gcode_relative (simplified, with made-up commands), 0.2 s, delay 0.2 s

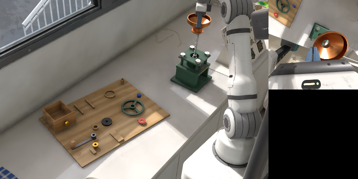R 532 -384 384, -1 0 -100, 54 -84 -1, 3. Base. Camera -281 953 1233, 52 -57 -64, -73 -69 2

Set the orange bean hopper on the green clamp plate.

G91 G1 X0.1 Y0.8 Z-45.2 A0.0 B0.0 C0.0 S0.0
